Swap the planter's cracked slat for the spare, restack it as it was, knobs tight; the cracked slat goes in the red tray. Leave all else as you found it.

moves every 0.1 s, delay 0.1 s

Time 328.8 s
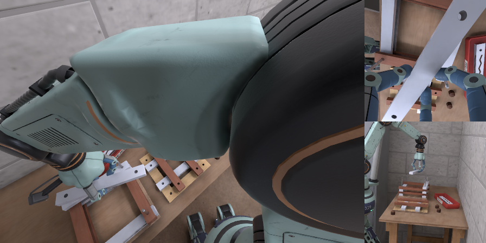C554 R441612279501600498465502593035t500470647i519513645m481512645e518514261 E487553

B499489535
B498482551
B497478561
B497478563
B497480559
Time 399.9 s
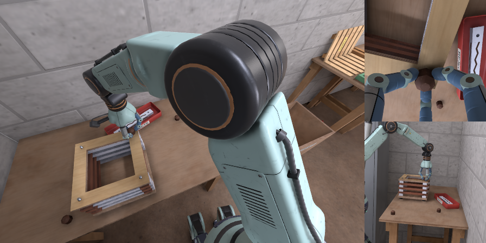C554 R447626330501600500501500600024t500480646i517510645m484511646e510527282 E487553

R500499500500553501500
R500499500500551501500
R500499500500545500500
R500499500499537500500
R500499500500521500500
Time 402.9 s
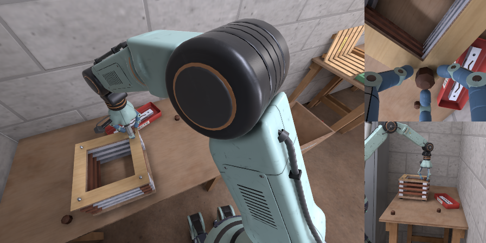C554 R447625330500600500438500578042t500471646i525514646m475515646e510526282 E487553

R500500500500447500500
R500500500500447499500
R500500500501447499500
R500500500501447500500
R500500500500447500500
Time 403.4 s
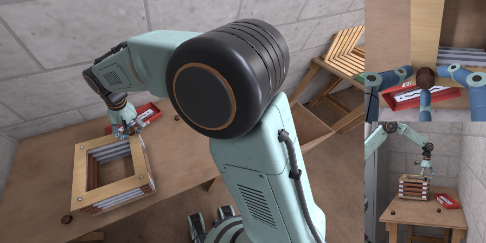C554 R447625330500600500400500500042t500471646i525514646m475515646e510526282 E487553

R500500500500447500500
R500500500500447500500
R500500500501447499500
R500500500501448499500
R500500500500447500500
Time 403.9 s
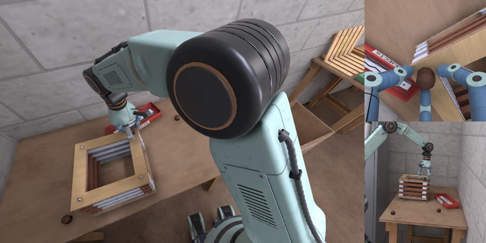C554 R447625330500600500446500416042t500471646i525514646m475515646e510526282 E487553

R500500500500447500500
R500500500501447500500
R500500500501449500500
R500500500500455500500
R500500500500464499500
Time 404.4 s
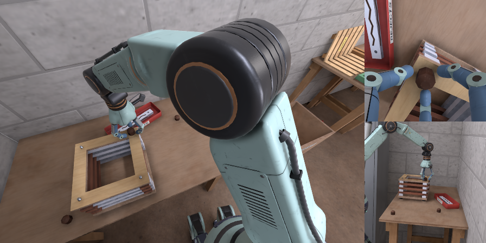C554 R447625330500600500540500408042t500471646i525514646m475515646e510526282 E487553

R500500500500479500500
R500500500500492500500
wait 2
R500500500500500500500
hold
Rt500509500i492496500m504497500
R499500500500501500500
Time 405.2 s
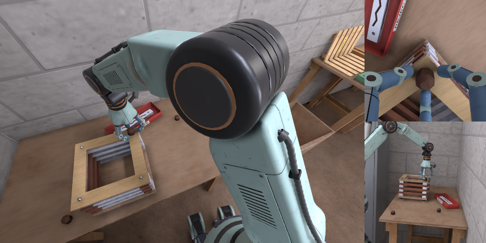C554 R447625330500600500563500423042t500471646i525514646m475515646e510526282 E487553

Rt500504500i497498500
R500501500500501500500t500503500i496498500m504498500
R500501500500502500500t500499500i501500500m504498500
R500501500500502500500m502499500
R500501499500509500500t500503498i496498498m503498498
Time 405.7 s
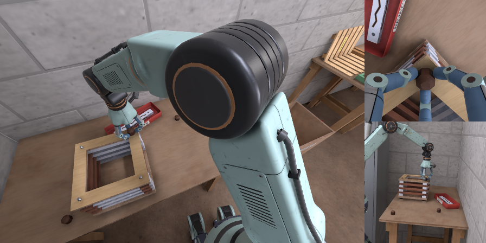C554 R447626330500600500561500421029t500478647i519511646m481511647e510527282 E487553

R500501500500522500500t500506498i492496497m506496497
R500500500500536501500t500505499i494497498m504497498
R500500500500546501500t500505499i493497498m505497498
R500500500500551500500t500505498i492496497m506496497
R500500500499553500500t500506497i491495496m508495496
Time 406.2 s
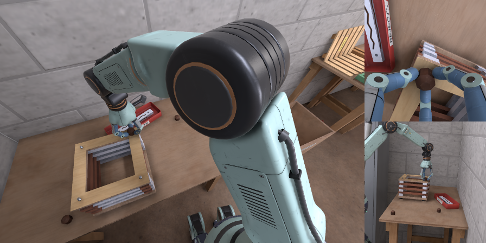C554 R447626330500600500516500401026t500480646i519510646m482511646e510526282 E487553

R500500500499553500500t500507496i489495495m509494495
R500499500500553500500t500508496i488495494m510493495
R500499500500553500500t500509496i487494494
R500499500500553501500
R500499500500554501500
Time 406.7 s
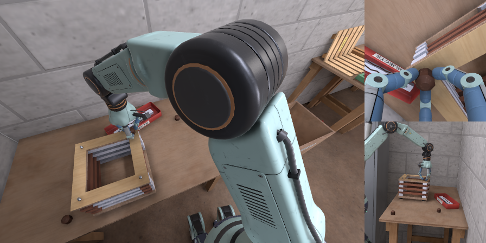C554 R447626330500600500419500441025t500480645i518510645m483510645e510527282 E487553

R500499500500552500500
R500499500500552500500
R500499500500553501500
R500499500500553501500
R500499500499553500500
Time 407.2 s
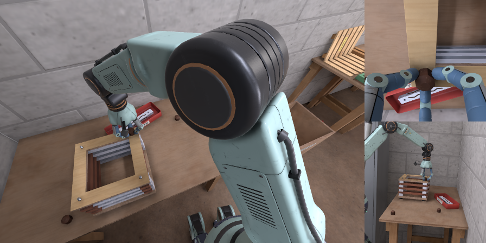C554 R447626330500600500404500527025t500480645i518510645m482510645e510526282 E487553

R500499500499553500500
R500499500500553501500
R500499500500554501500
R500499500500553500500
R500499500500553500500
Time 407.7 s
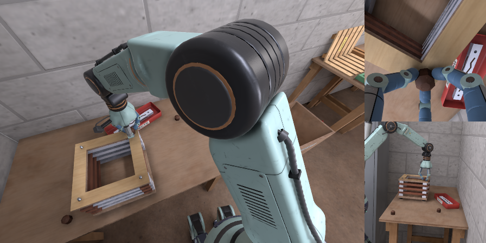C554 R447626330500600500481500598025t500480645i518510645m482510645e510527282 E487553

R500499500500553500500
R500499500499553501500
R500499500499553501500
R500499500500549500500
R500499500500542500500
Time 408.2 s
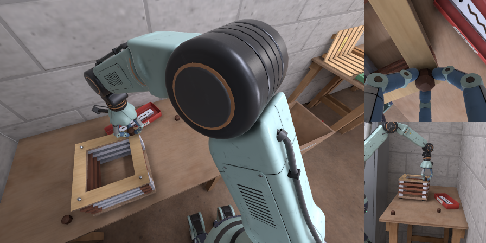C554 R447626330500600500565501576025t500480645i518510645m482510645e510527282 E487553

R500499500500528500500
R500499500500513500500t500507498i490496496m508495496
Rt500505498i492497497m506496497
hold
Rm507496497
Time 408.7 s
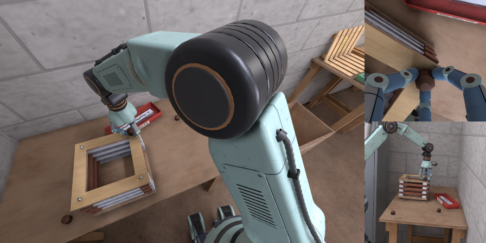C554 R447626330500600500591500541025t500480646i518510646m482510646e510527282 E487553

R500499500500499500500t500503499i496498499m504498499
Rt500501500i500499500m501500500
R500498500500498500500t500498500i502501500m498501500
Rt500496500i503502500m497502500
R500499500500499500500t500493500i506503500m494503500
R500499500500498500500t500493500i505503500m494503500
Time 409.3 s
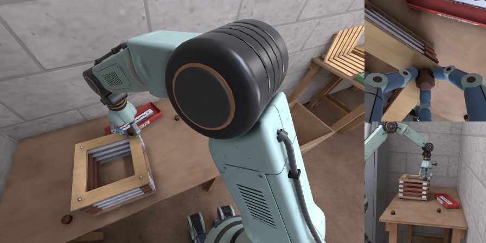C554 R447626330500600500590500543030t500478646i520511646m480512646e510527282 E487553

R500499500500491500500m497502500
R500500500500478500500m499501500
R500500500500465500500
R501500500500454500500
R501500500500449500500i501500500
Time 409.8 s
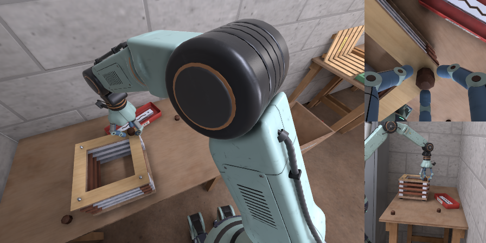C554 R447625330500600500573500569042t500471646i524514646m475514646e510526282 E487553

R500500500501447499500
R500500500501446499500
R500500500500446500500
R500500500500447500500
R500500500500447499500
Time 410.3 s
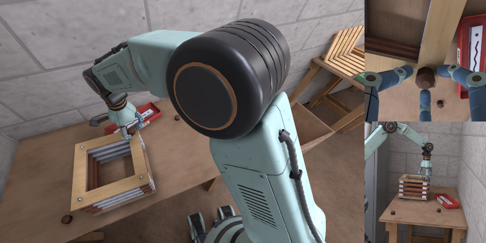C554 R447625330500600500473500596042t500471646i525514646m475514646e510526282 E487553

R500500500500447499500
R499501500500447500500
R500500500500447500500
R500500500501447500500
R500500500501448500500
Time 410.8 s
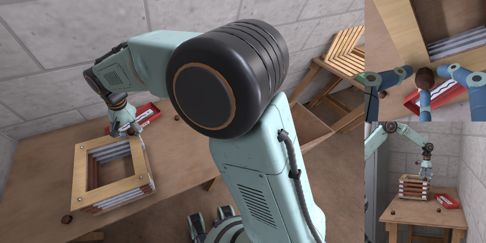C554 R447625330500600500404500529042t500471646i525514646m475514646e510526282 E487553

R500500500500448499500
R500500500500447499500
R500500500501447500500
R500500500501447500500
R500500500500447499500
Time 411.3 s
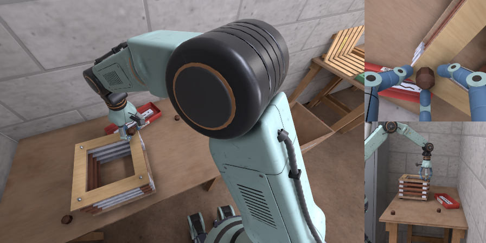C554 R447625330500600500424500435042t500471646i525514646m475514646e510526282 E487553

R500500500500448499500
R500500500500448500500
R500500500500447500500
R500500500501447500500
R500500500501451500500
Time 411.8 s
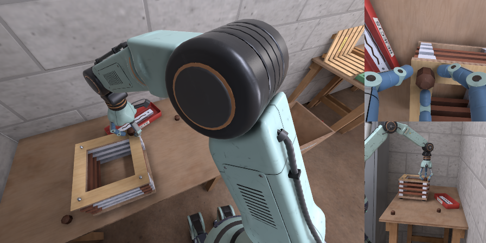C554 R447626330500600500513500401042t500471646i525514646m475514646e510526282 E487553

R500500500500459500500
R500500500500471500500
R500500500500485500500
hold
hold
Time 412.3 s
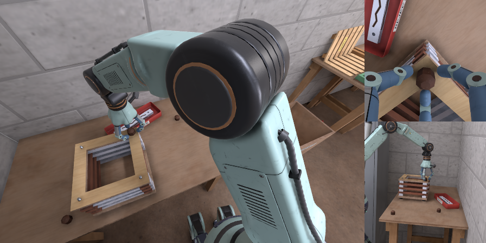C554 R447625330500600500563500422042t500471646i525514646m475514646e510526282 E487553

hold
hold
hold
R500501500
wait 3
Rt500510500i492496500m508495500
R500500500500501500500t500505499i493496498m507496498
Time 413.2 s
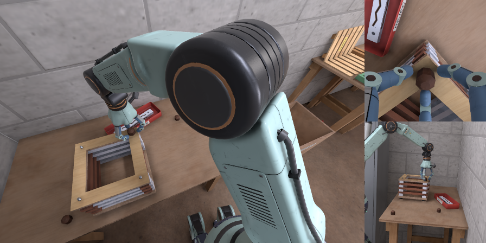C554 R447626330500600500563500422042t500471646i525514646m475514646e510526282 E487553

Rt500503500i497499500m503499500
R500501500500502500500t500504501i497498501m503498501
Rt500503501i498499501m498501501
R500501500500504500500t500504500i497498500
R500501500500515500500t500507496i490495495m510494495
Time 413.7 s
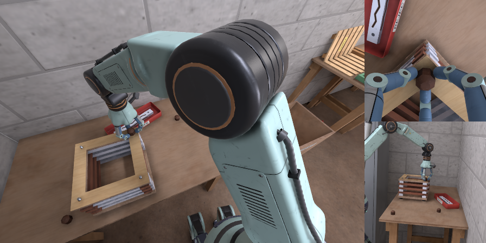C554 R447626330500600500561500421028t500478647i519511647m481511647e510527282 E487553

R500501500500527500500t500515492i481489489m520488489
R500500500500538500500t500511494i485492492m516491492
R500499499500546500500t500512494i482491491m517490491
R500499499500549500500t500514493i479490489m519488489
R500499500500550501500t500517492i477489487m521487487
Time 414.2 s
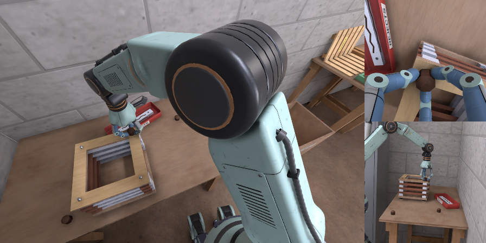C554 R447627330500600500510500401023t500481645i518508645m483510645e510527282 E487553

R500499500500551501500t500519490i474488484m524485484
R500499500499551501500t500520489i473488483m525485483
R500499500499550500500
R500499500500550500500
R499498500500550500500
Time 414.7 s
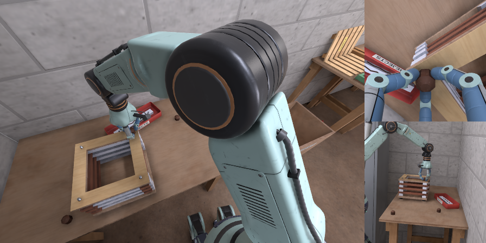C554 R447627330500600500425500434022t500482645i517508645m483510645e510527282 E487553

R499498500500550501500
R500498500500550501500
R500498500500550501500
R499498500500550500500
R500498501500550500500t500519490i473489483m525484483
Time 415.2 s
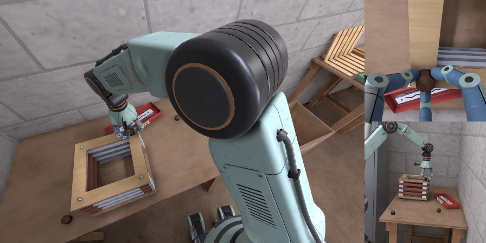C554 R447627330500600500405500530022t500481645i517508645m483510645e510527282 E487553

R500498501500550501500
R500498501500550501500
R500498501500551501500
R500498501500550500500
R500498501500549500500
